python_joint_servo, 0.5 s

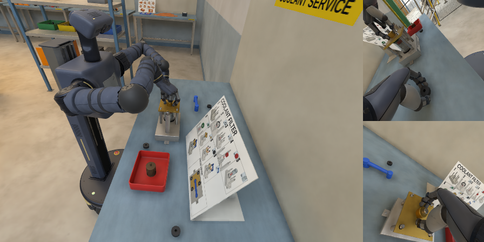R joints 109 19 -88 121 75 -98 105, 428 -1 998, 0 0 -100, 100 -8 0, 32, tips 15 23 125, 24 70 126, 7 70 125, -10 42 57, -22 42 51. L joints 114 88 -121 137 102 -51 -29, 339 230 867, 0 0 -100, -32 95 0, 22, tips 15 -29 124, 24 -66 126, 6 -65 125, -10 -42 56, -22 -41 51. Torso joints 591. Base. Camera 571 -768 1497, -7 78 -62, 99 14 6
right.servo_j([1.910, 0.333, -1.529, 2.118, 1.302, -1.717, 1.827])
right.gripper.move(0.032)
right.move_thumb(0.015, 0.023, 0.125)
right.move_index(0.024, 0.070, 0.126)
right.move_middle(0.007, 0.070, 0.125)
right.move_ring(-0.010, 0.042, 0.057)
right.move_little(-0.022, 0.042, 0.051)
left.servo_j([1.991, 1.529, -2.118, 2.387, 1.784, -0.882, -0.504])
left.gripper.move(0.022)
left.move_thumb(0.015, -0.029, 0.124)
left.move_index(0.024, -0.066, 0.126)
left.move_middle(0.006, -0.065, 0.125)
left.move_ring(-0.010, -0.042, 0.056)
left.move_little(-0.022, -0.041, 0.051)
torso.move(0.591)
base.move(0.000, 0.000, 0.000)

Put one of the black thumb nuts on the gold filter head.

right.servo_j([1.929, 0.336, -1.505, 2.108, 1.331, -1.731, 1.810])
right.gripper.move(0.041)
right.move_thumb(0.015, 0.019, 0.125)
right.move_index(0.023, 0.075, 0.126)
right.move_middle(0.007, 0.075, 0.125)
right.move_ring(-0.010, 0.041, 0.064)
right.move_little(-0.021, 0.039, 0.058)
left.servo_j([2.007, 1.541, -2.096, 2.400, 1.782, -0.903, -0.461])
left.gripper.move(0.007)
left.move_thumb(0.017, -0.043, 0.121)
left.move_index(0.023, -0.056, 0.122)
left.move_middle(0.006, -0.059, 0.123)
left.move_ring(-0.011, -0.042, 0.056)
left.move_little(-0.021, -0.041, 0.052)
